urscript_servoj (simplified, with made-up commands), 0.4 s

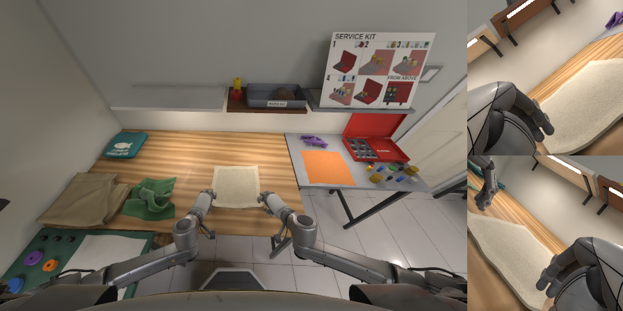R joints 4 49 -63 114 -36 -35 77, 445 -141 33, 33 18 -93, 82 43 38, 30, tips 15 27 134, 25 74 136, 6 74 136, -11 74 131. L joints 5 37 -64 112 -42 -54 80, 460 103 35, 40 -9 -91, -89 20 -41, 30, tips 15 -28 134, 25 -74 136, 6 -74 135, -11 -74 131. Torso joints 820. Base. Head 0 48. Camera 131 -1 737, 67 0 -75, 0 -100 0
right: servoj([0.0758, 0.8484, -1.0988, 1.9953, -0.6349, -0.6184, 1.3471])
right: rq_move(181)
right: set_thumb([0.015, 0.027, 0.134])
right: set_index([0.025, 0.074, 0.136])
right: set_middle([0.006, 0.074, 0.136])
right: set_ring([-0.011, 0.074, 0.131])
left: servoj([0.0796, 0.6455, -1.1248, 1.9582, -0.7297, -0.9341, 1.4049])
left: rq_move(182)
left: set_thumb([0.015, -0.028, 0.134])
left: set_index([0.025, -0.074, 0.136])
left: set_middle([0.006, -0.074, 0.135])
left: set_ring([-0.011, -0.074, 0.131])
set_torso([0.820])
set_base([0.000, 0.000, 0.0000])
set_head([-0.0015, 0.8391])

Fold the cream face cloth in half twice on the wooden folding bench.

right: servoj([0.1108, 0.9121, -1.1440, 2.1525, -0.4992, -0.8193, 1.3010])
right: set_index([0.025, 0.075, 0.136])
right: set_middle([0.006, 0.074, 0.135])
left: servoj([0.1106, 0.7232, -1.1392, 2.1090, -0.5733, -1.0222, 1.3056])
left: set_thumb([0.014, -0.028, 0.134])
left: set_index([0.024, -0.074, 0.135])
left: set_middle([0.006, -0.074, 0.136])
left: set_ring([-0.011, -0.074, 0.132])
set_base([0.000, 0.000, 0.0003])
